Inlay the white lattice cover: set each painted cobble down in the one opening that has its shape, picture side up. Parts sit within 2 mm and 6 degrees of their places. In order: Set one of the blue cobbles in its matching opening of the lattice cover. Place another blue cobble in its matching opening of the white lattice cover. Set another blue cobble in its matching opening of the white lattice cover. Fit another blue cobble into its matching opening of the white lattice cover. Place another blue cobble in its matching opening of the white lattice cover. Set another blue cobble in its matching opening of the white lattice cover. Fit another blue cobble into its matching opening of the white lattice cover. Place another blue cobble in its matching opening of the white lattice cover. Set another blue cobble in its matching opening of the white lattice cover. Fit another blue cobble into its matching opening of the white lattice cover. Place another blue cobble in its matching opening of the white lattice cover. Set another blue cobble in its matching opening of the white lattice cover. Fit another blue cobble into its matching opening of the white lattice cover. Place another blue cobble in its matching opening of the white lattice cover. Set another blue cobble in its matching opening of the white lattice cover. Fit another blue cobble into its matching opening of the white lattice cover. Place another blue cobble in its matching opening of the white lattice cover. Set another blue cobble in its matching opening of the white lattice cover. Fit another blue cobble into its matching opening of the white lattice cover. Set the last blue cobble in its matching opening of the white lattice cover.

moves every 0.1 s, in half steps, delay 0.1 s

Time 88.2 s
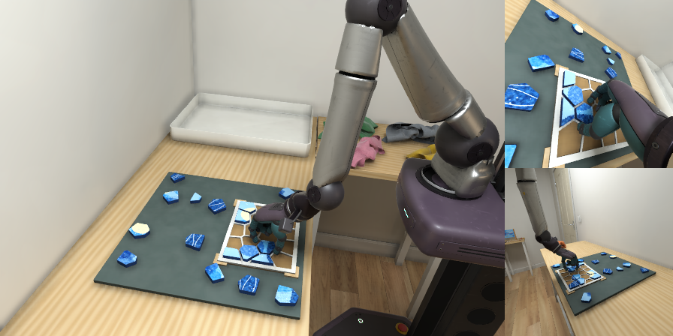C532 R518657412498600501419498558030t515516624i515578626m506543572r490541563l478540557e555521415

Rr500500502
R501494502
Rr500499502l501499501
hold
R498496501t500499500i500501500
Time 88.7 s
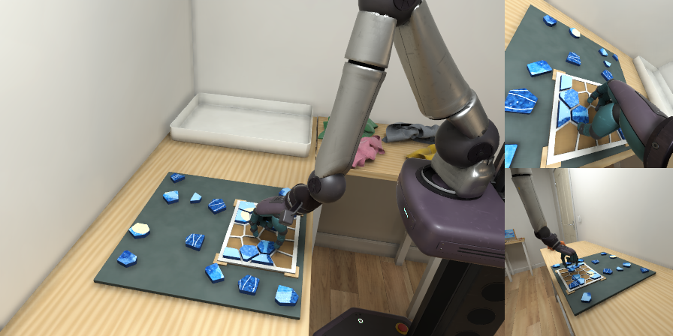C532 R518652412498600501419498559030t515516624i515578626m506543574r490541565l478540559e559517414

R479490498501496502500e502498506
R449482495501490502500
R409482487500482500500t500499500
R374484483500476500500
R353492478500472500500
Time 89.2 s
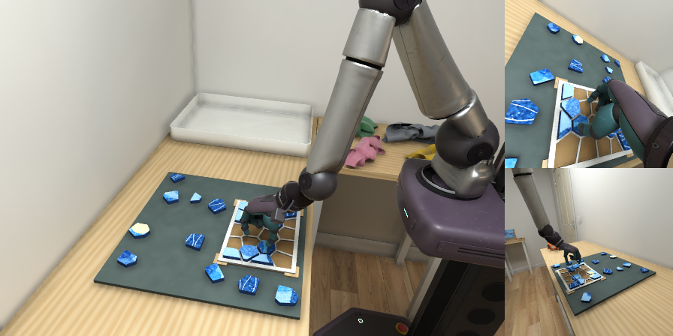C532 R510650411498600502416497555031t515515624i515579626m506543574r490540566l479539559e560517415

R345496477500470500500
R342496476498470501500
R342496476498470501500
R343496478500470503500
R343498478500470503500
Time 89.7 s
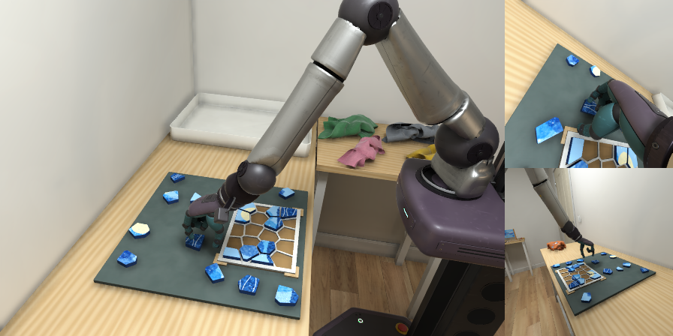C532 R476650406499600501407498536032t515515624i515579626m506543574r490540566l479539559e551525415

R342500476500470503500
R348506477498472501500
R374520483498476501500
R406532489498482501500
R446528494
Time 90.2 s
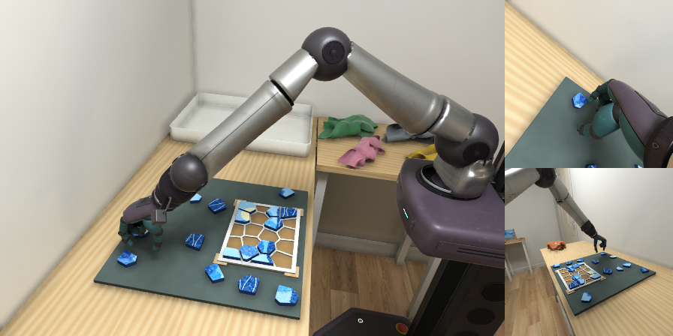C532 R446650401498600501401498516032t515515624i515579626m506543574r490540566l479539559e538547425

hold
hold
hold
hold
R503510500
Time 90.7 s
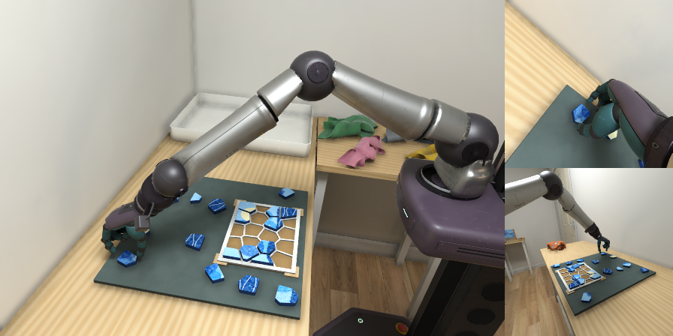C532 R436654399498600501401498510032t515515624i515579626m506543574r490540566l479539559e535556427

R506520501
R506526501
R504524502
R503516500
hold
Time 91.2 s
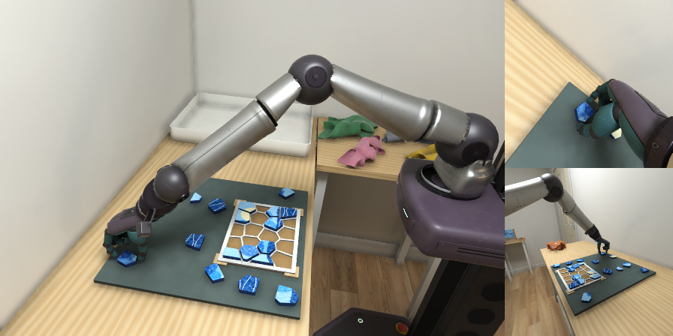C532 R436659399498600501401498510032t515515624i515579626m506543574r490540566l479539559e534558426

hold
hold
Rt500505500i500494500
hold
Rt500505500i500493500
R501498502500498500500t500505500i500493500
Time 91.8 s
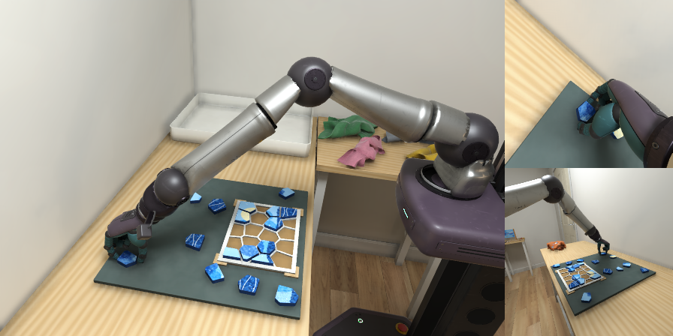C532 R436660399498600501401498510027t515517625i515574626m506543574r490540566l479539559e534558426

Rt501500500i500497500
R501494502t501505499i501494498m500500499r500500499l500500499
R503470500m500500497r500500497l500500498
R508446501t500508499i501494499l500500497
R530440508500496503500m500500497r500500497
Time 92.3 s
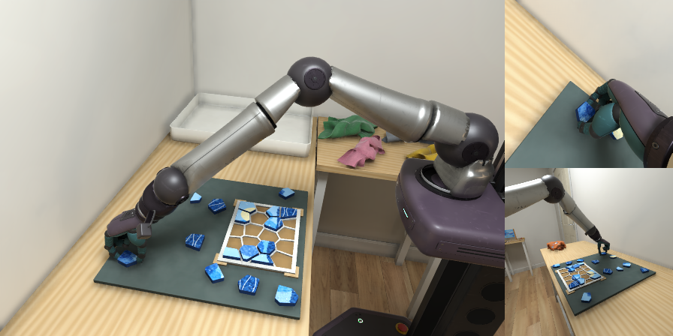C532 R436659399498600501400498509024t515518624i515571625m506544573r490540565l479539558e534558426

R562454517500492500500t500507499i500494499m500500497r500500497l500501498
R603472529500482500500t500506499i500493499m500500497l500501498e546402519
R633484537500476500500e557390503
R630492536500476500500r499501499e555400484
R611496530499482498500e544428485
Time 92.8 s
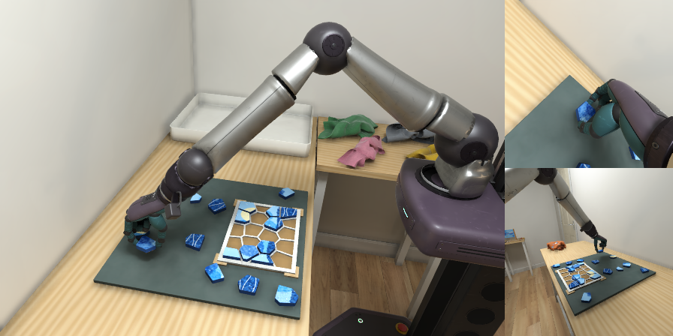C532 R451649403497600501400497501024t515519624i515571626m506544568r491540561l479540555e542540429

R592502525500486497500e534458527
R585504522500486497500
R603504529499482498500
R629500535499476498500
R653500540500472500500
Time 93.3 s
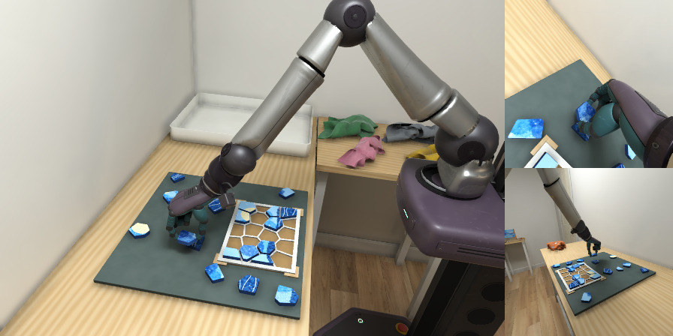C532 R472650409498600501401498488024t515519624i515571626m506543568r490541560l478540555e551530438

R664500542498470501500
R649514538498472501500e587524637
R621532531500478500500e566544615
R579536520500484500500e539546578
R541524509e518530541
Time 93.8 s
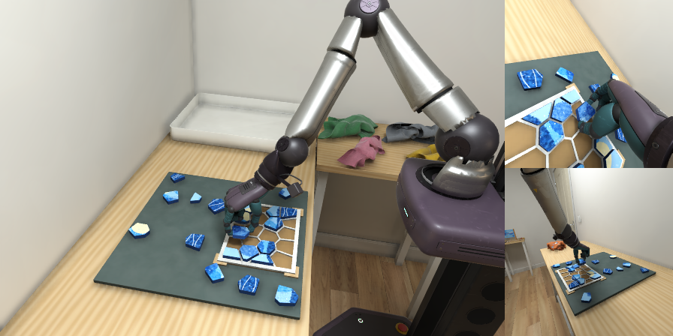C532 R501651417497600500405497470024t515519624i515571626m506543568r490541560l478540555e569532469

Re505512514
hold
hold
hold
R500506500
R499512498
